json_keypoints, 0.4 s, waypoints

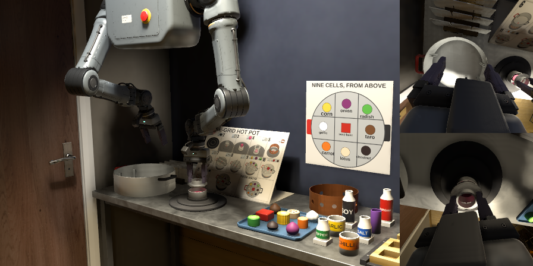R 191 -5 99, 0 0 -100, 41 -91 0, 46. L 246 285 217, 34 0 -94, 0 -100 0, 94. Base. Camera -1078 -1147 540, 74 66 -15, 66 -75 -3
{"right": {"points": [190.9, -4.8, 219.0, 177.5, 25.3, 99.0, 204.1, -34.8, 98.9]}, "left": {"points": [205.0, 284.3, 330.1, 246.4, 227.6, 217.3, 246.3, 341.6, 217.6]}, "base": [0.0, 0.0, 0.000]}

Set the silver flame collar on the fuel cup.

{"right": {"points": [190.1, -5.3, 201.8, 178.3, 21.2, 81.8, 201.7, -31.7, 81.7]}, "left": {"points": [205.1, 284.4, 330.2, 246.4, 227.7, 217.4, 246.4, 341.7, 217.7]}}
